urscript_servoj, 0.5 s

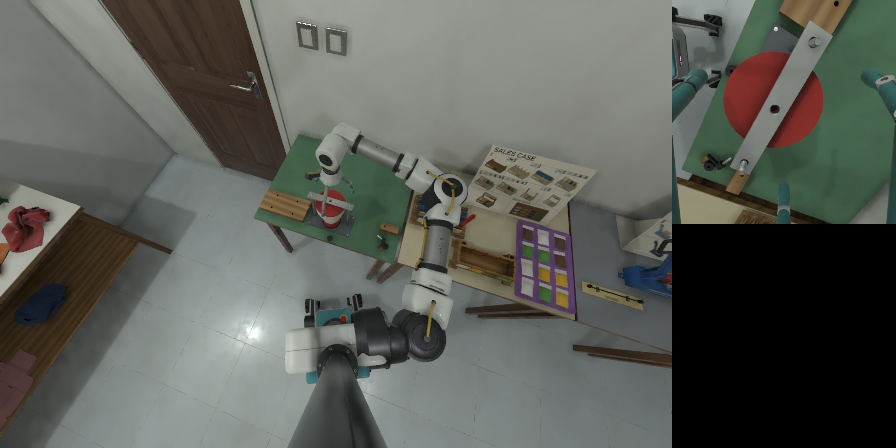R joints 101 27 -90 84 -86 91 -98, 579 -31 247, 7 2 -100, 91 -42 5, 175, tips 0 -95 200, 83 48 200, -83 48 200. Torso joints 317. Base. Camera 90 -11 1079, 39 -3 -92, -9 -100 0
servoj([1.7642, 0.4790, -1.5678, 1.4699, -1.5075, 1.5902, -1.7183])
rq_move(0)
set_thumb([0.000, -0.095, 0.200])
set_index([0.083, 0.048, 0.200])
set_middle([-0.083, 0.048, 0.200])
set_torso([0.317])
set_base([0.000, 0.000, 0.0000])

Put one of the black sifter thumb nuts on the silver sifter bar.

servoj([1.8123, 0.5014, -1.5432, 1.6198, -1.4944, 1.6254, -1.6807])
rq_move(30)
set_thumb([0.000, -0.082, 0.199])
set_index([0.073, 0.041, 0.200])
set_middle([-0.071, 0.041, 0.200])
set_base([0.000, 0.000, -0.0001])
